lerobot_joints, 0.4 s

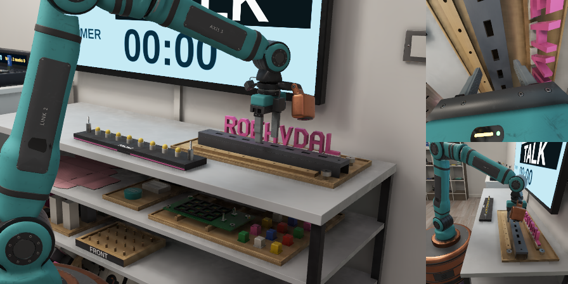R joints -1 9 103 0 68 64, 729 8 73, 0 0 -100, 90 44 0, 70. Base. Camera 14 -1197 416, 40 88 -25, 91 -41 3
{"j1.pos": -0.6, "j2.pos": 9.0, "j3.pos": 102.6, "j4.pos": 0.3, "j5.pos": 68.0, "j6.pos": 64.3, "grip.pos": 63, "forward.pos": 0.0, "left.pos": 0.0, "turn_left.pos": 0.0}

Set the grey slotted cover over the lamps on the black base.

{"j1.pos": -0.6, "j2.pos": 9.5, "j3.pos": 103.3, "j4.pos": 0.3, "j5.pos": 66.8, "j6.pos": 64.3, "grip.pos": 63, "forward.pos": 0.0, "left.pos": 0.1, "turn_left.pos": 0.0}
